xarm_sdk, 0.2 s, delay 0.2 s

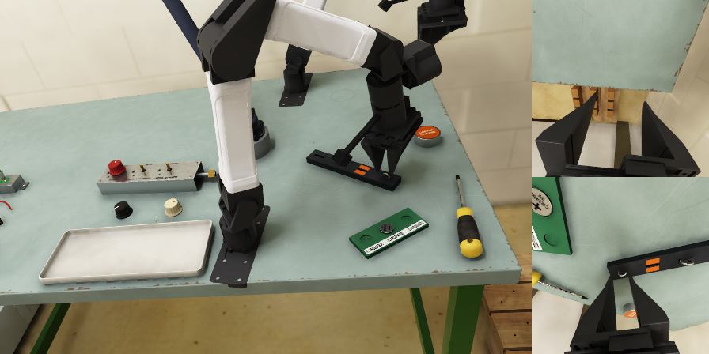R 317 -133 46, 11 20 -97, -88 48 0, 26. L 397 293 114, 2 -1 -100, -3 100 -1, 75. Camera 336 -842 598, -28 75 -61, 96 22 -17
right.set_servo_cartesian([316.8, -133.4, 45.9, -180.0, 13.2, -118.9])
right.set_gripper_position(292)
left.set_servo_cartesian([396.9, 292.6, 113.7, -179.3, 1.4, -178.3])
left.set_gripper_position(850)

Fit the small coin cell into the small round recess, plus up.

right.set_servo_cartesian([319.9, -130.4, 39.8, -179.8, 13.6, -118.3])
